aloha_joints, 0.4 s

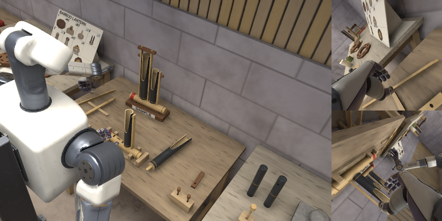R joints -20 9 -54 113 -87 -31 -19, 370 49 174, 97 -23 1, 23 97 -11, 47, tips 15 16 124, 21 77 126, 4 78 125, -12 78 122, -27 80 109. L joints 65 44 -89 58 44 -73 107, 625 491 79, 0 0 -100, -21 -98 0, 23, tips 15 -28 125, 21 -66 125, 4 -66 125, -12 -66 122, -28 -69 109. Torso joints 736. Base. Camera -249 -607 1133, 64 41 -65, 61 -79 10
[1.127, 0.772, -1.555, 1.008, 0.777, -1.270, 1.866, 0.24, 0.015, -0.028, 0.125, 0.021, -0.066, 0.125, 0.004, -0.066, 0.125, -0.012, -0.066, 0.122, -0.028, -0.069, 0.109, -0.343, 0.161, -0.944, 1.980, -1.513, -0.536, -0.340, 0.48, 0.015, 0.016, 0.124, 0.021, 0.077, 0.126, 0.004, 0.078, 0.125, -0.012, 0.078, 0.122, -0.027, 0.080, 0.109, 0.736, 0.000, 0.000, 0.000]

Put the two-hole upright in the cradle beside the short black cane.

[1.110, 0.748, -1.553, 0.963, 0.774, -1.250, 1.869, 0.24, 0.015, -0.028, 0.124, 0.021, -0.065, 0.125, 0.004, -0.066, 0.125, -0.012, -0.066, 0.122, -0.028, -0.068, 0.109, -0.345, 0.162, -0.946, 1.981, -1.518, -0.538, -0.338, 0.48, 0.015, 0.016, 0.124, 0.021, 0.077, 0.126, 0.004, 0.077, 0.125, -0.012, 0.077, 0.122, -0.028, 0.080, 0.109, 0.736, 0.000, 0.000, 0.000]
